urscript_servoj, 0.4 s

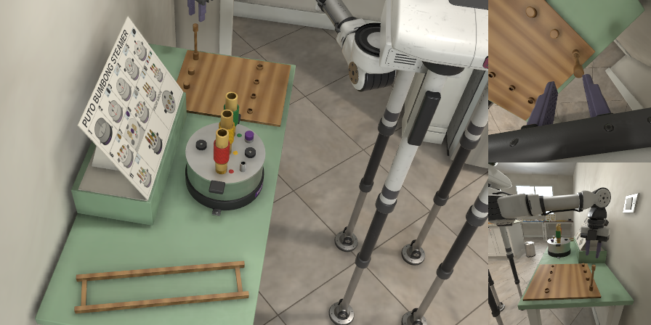R joints 64 97 -86 70 -84 96 -49, 786 -301 214, -1 1 -100, 82 -57 -1, 36. Torso joints 627. Base. Camera 437 1314 1481, 6 -63 -77, -99 -16 5
servoj([1.1172, 1.7016, -1.5070, 1.2150, -1.4632, 1.6832, -0.8529])
rq_move(172)
set_torso([0.627])
set_base([0.000, 0.000, 0.0000])

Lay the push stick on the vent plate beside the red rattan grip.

servoj([1.1042, 1.6777, -1.5256, 1.1677, -1.4864, 1.6541, -0.9040])
set_base([0.000, 0.000, 0.0001])
